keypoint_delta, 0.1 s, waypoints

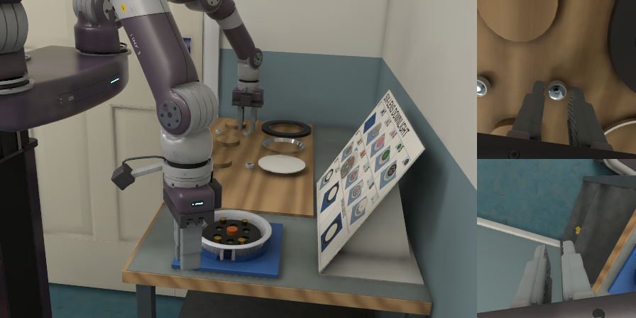R -59 415 675, 1 100 0, -36 0 93, 17. L 45 516 1632, 0 100 -1, 98 0 -18, 29. Base. Camera 553, 1 36 93, 100 -4 0

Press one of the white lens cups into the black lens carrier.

R500500500500500500500500500 L499507500501500501501500501 B500499500
